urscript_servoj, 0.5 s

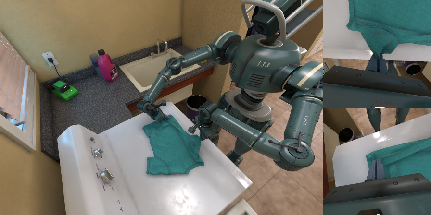R joints 81 17 -105 44 -64 104 -151, 481 -179 962, -61 4 -79, 5 100 0, 2. L joints 76 28 -85 105 -102 92 68, 413 72 1009, 0 1 -100, -15 -99 -1, 3. Torso joints 503. Base. Camera 761 367 1686, -29 -64 -71, -87 48 -8
servoj([1.4055, 0.2939, -1.8402, 0.7710, -1.1224, 1.8115, -2.6269]) # right
rq_move(250) # right
servoj([1.3325, 0.4870, -1.4857, 1.8379, -1.7790, 1.6125, 1.1856]) # left
rq_move(248) # left
set_torso([0.503])
set_base([0.000, 0.000, 0.0000])

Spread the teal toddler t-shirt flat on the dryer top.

rq_move(255) # right
servoj([1.3213, 0.4989, -1.4971, 1.8615, -1.8369, 1.5811, 1.2091]) # left
rq_move(243) # left
set_base([0.000, 0.000, -0.0001])
